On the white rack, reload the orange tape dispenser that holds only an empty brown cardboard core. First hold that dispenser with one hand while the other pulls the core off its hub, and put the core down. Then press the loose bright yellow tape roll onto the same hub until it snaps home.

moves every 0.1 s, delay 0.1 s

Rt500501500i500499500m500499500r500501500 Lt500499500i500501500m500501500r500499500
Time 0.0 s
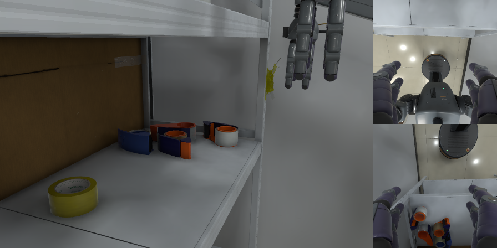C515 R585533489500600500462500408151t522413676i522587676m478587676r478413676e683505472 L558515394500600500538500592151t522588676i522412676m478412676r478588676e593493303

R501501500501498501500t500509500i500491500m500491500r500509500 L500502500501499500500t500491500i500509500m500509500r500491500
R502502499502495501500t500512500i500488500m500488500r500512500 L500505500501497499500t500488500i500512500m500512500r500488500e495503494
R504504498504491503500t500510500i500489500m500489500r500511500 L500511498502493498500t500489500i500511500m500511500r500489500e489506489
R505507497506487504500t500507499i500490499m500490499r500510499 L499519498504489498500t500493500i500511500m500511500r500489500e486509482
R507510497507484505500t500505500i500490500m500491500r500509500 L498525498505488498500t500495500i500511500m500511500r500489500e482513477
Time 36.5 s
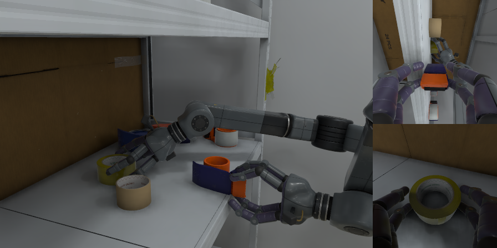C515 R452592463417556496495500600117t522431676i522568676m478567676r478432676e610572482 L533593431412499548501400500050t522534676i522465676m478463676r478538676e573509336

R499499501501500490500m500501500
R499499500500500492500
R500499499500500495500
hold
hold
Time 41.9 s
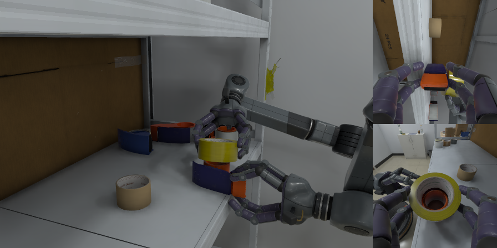C515 R523576461472550418405500532100t523440676i522560676m478556676r478444676e637586499 L533593431412499548500400500050t522534676i522465676m478463676r478538676e573509336

R498504496
R498503496
R498503496t499552488i501426474m501429473r501571473
R499505497
R500506498
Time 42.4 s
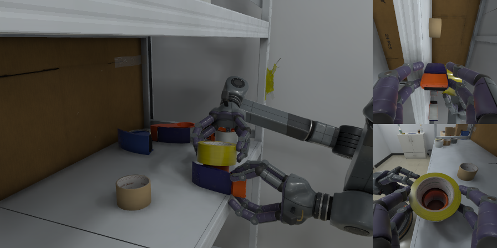C515 R522578459472550418405500532100t522440676i522560676m478556676r478444676e637587498 L533593431412499548500400500050t522534676i522465676m478463676r478538676e573509336

R500505500501500500500
R501503501503500499500
R500503500506500498500
R499505498509500497500i501426474m501429473r501571473
R499505496510500496500i501426474m501429473r501571473
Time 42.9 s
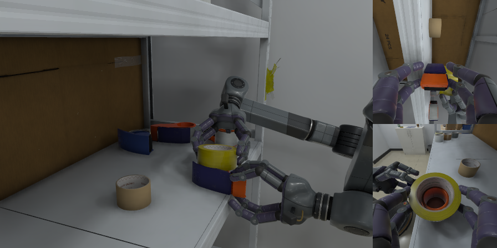C515 R522581459473558423405500532100t522440676i522560676m478556676r478444676e637585498 L533593431412499548500400500050t522534676i522465676m478464676r478538676e573509336

R499504496509500497500i501426474m501429473r501571473
R499502498506500498500i501426474m501429473r501571473
R499501499i501426474m501429473r501571473
Ri501426474m501429473r501571473
Ri501426474m501429473r501571473
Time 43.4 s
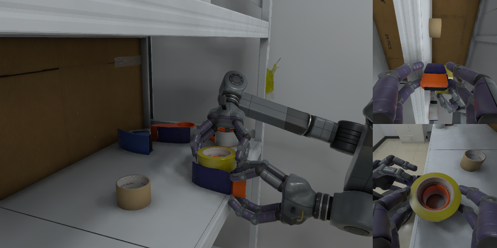C515 R522583458476565428405500532100t522440676i522560676m478556676r478444676e635583498 L533593431412499548500400500050t522534676i522465676m478463676r478538676e573509336

R500500500i501426474m501429473r501571473
R500505500i501426474m501429473r501571473
R500510500i501426474m501429473r501571473
R500512500i501426474m501429473r501571473
R500511500i501426474m501429473r501571473
R500509500i501426474m501429473r501571473
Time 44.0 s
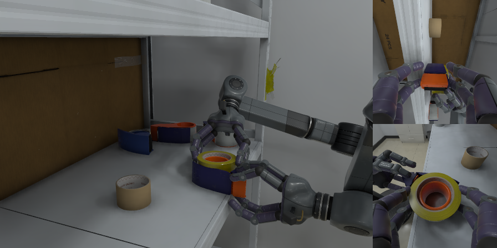C515 R522588458476565428405500532100t522440676i522560676m478556676r478444676e636585498 L533593431412499548500400500050t522534676i522465676m478464676r478538676e573509336

R500507500i501426474m501429473r501571473
R500505499i501426474m501429473r501571473
R500504499i501426474m501429473r501571473 Li500500499
R500504500i501426474m501428473r501571473
R500504499i501426474m501428473r501571473
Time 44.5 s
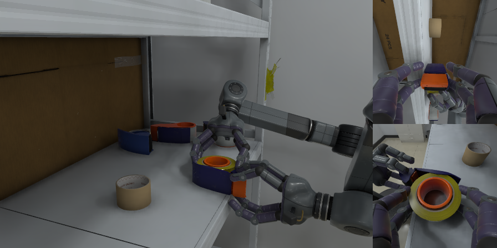C515 R522591458475565429405500532100t522440676i522560676m478556676r478444676e637586499 L533593431412499548500400500050t522534676i522465675m478464676r478538676e573509336

R500505499i501426474m501428473r501571473 Li500500501m500542484
R500508499i501426474m501428473r501571473 Li500500501
R500510499i501426474m501428473r501571473
R500513499i501426474m501428473r501571473
R499515499i502426474m501428473r501571473
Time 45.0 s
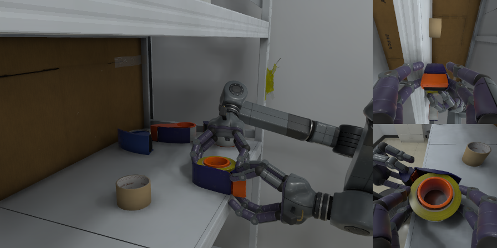C515 R522591458475565428405499533100t523440676i522560676m478556675r478444675e637586499 L533592431412500548500400500050t522534676i522465676m478464676r478538676e573509336

R499517499
R499518500
R499519500
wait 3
R499518499
R499515499
R499511500
R499507500
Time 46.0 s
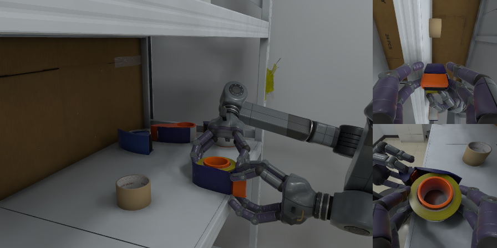C515 R522591458475565429405499532100t523440676i522560676m478556675r478444675e637586498 L533592431412500548500400500050t522534676i522465676m478464676r478538676e573509336

R499503499
R499500499
R500497500
R500495499
R500494499
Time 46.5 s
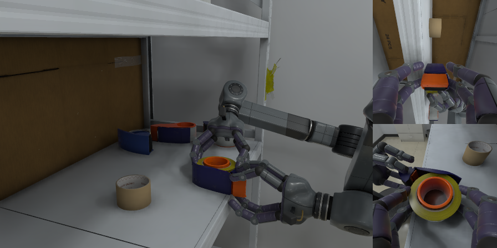C515 R522591458476566429405500532100t522440676i522560676m478556676r478444675e637586498 L533593431412500548500400500050t522534676i522465676m478464676r478538676e573509336

hold
hold
hold
hold
L500502500t500509500i500490500m500533488r500463487
L501502500t500518500i500479499m500524491r500472490
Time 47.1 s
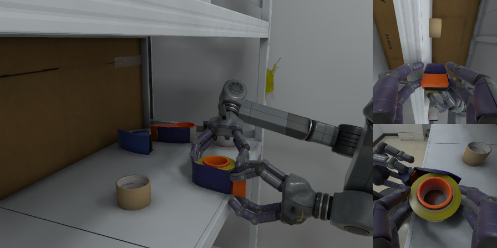C515 R522590458475566429405499532100t522440676i522560676m478556676r478444675e637585498 L533592431412499548500400499050t522535676i522465676m478464676r478539676e573509336

Li500477499m500520493r500475491
Li500485499m500517494r500476492
R500498500 L503502498i500498500m500513496r500478494
R500498500498501500500 L506502497i500504501m500510497r500480495
R499498501498505500500e509497504 L512502494m500507497r500482495
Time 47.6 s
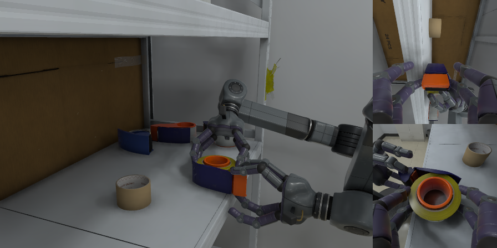C515 R522590458476566429405499532100t522440676i522560676m478556676r478444675e636585498 L533592431412499548500400499090t522552676i522443675m478465674r478541675e573509336

R497498502498510499500 L518503491m500504498r500484496
R496497503499516499500 L520507491m500501499r500486497
R496498502499519499500 L518512491i500501500m500494501r500490498
R496500502499520500500 L513518493m500484503r500514503e500506515
R495500502499519500500 L510523495m500484502r500522504e499510520
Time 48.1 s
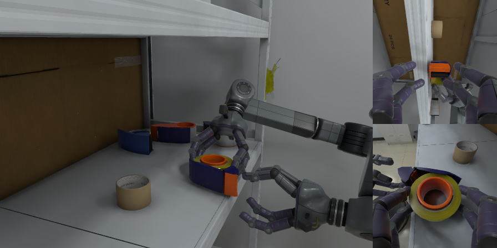C515 R520590458462566435413499550100t522440676i522560676m478556676r478444675e644584501 L540595427412500548500400500085t522552676i522447676m478465673r478528672e573509337

R496499502499517500500 L508524496m500489501r500520503e497513521
R497501501499514500500 L507523496m500494500e496514519
R498502500500508500500 L505517497e497511514
R500503500500503500500 L503510498e499507509
R500502500 L501505499
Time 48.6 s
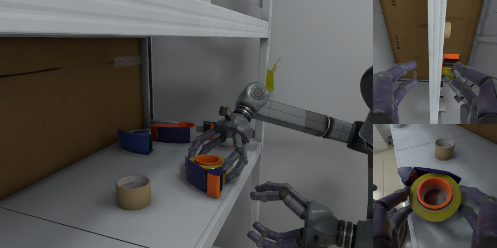C515 R517591459446566448431500572100t522440676i522560676m478556676r478444675e652584504 L544607425412500548500400500085t522552676i522448676m478448676r478551676e572516348

hold
R500501500
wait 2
Rt500527498i500459495m500460494r500539494
Rt499500500i500500501m500500501r500500501
R500500500t500499500i500501500m500501500r500499500
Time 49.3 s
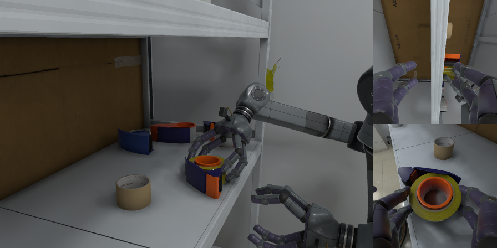C515 R517591460446566448431500572101t523440676i522561676m478557676r478444676e652584504 L545608424412500548500400500085t522552676i522448676m478448676r478551676e572516348

R500499500t500498500i500502500m500502500r500498500
R500495500t500497500i500502500m500502500r500498500
R500489500t500494500i500507500m500508500r500491500
R500479499t500489500i500512500m500513500r500484500
R501472499500501500500t500493500i500508500r500488500
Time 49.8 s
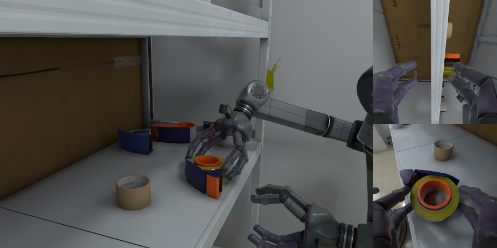C515 R517586460445565448431500572120t522430676i522570676m478567676r478433676e651583503 L544608424412500548500400500085t522552676i522448676m478448676r478551676e572516348

R503470499i500502500r500495500
R507472499m500501500
R516479498
R527486496
R538492495
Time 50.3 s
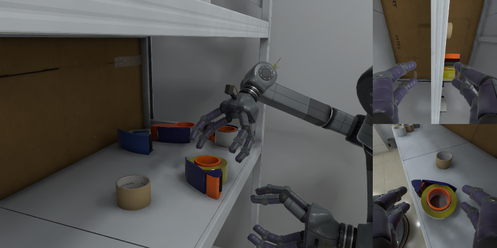C515 R522574459445566448432500573125t522427676i522572676m478572676r478427676e651579504 L544608424412500548500400500085t522552676i522448676m478448676r478551676e572516348

R544494494 L501499500
R542496494
R536497494
R525499496
R515500498
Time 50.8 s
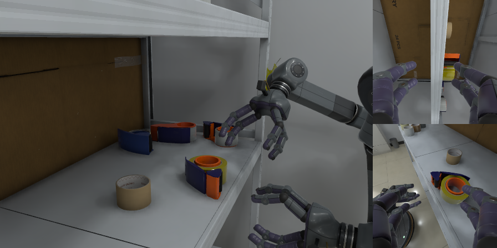C515 R544571455444565449432499573125t522427676i522572676m478572676r478427676e673578506 L545608424412500548500400500085t522552676i522448676m478448676r478551676e572516348

R507500499
hold
hold
hold
hold
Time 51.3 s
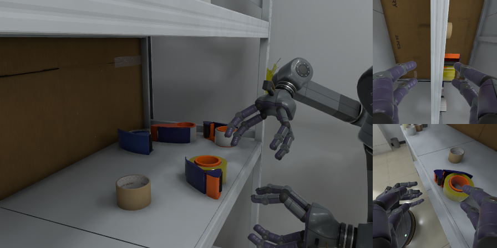C515 R546571455445565448431500573125t522427676i522572676m478572676r478427676e675577506 L545608424412500548500400500085t522552676i522448676m478448676r478551676e572516348

L500500500
hold
hold
hold
hold
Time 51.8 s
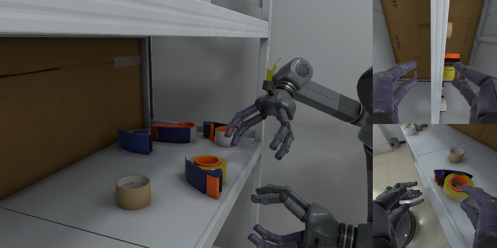C515 R546571455445565448431500573125t522427676i522572676m478572676r478427676e674577506 L545608425412500548500400500085t522552676i522448676m478448676r478551676e572516348

hold
hold
hold
hold
hold
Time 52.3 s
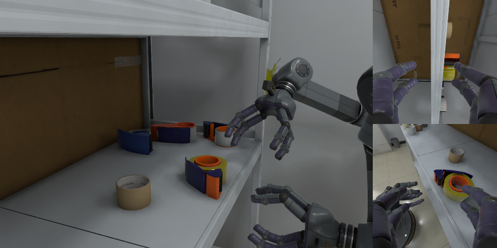C515 R546571455445565448431500573125t522427676i522572676m478572676r478427676e674577506 L545608425412500548500400500085t522552676i522448676m478448676r478551676e572516348

done
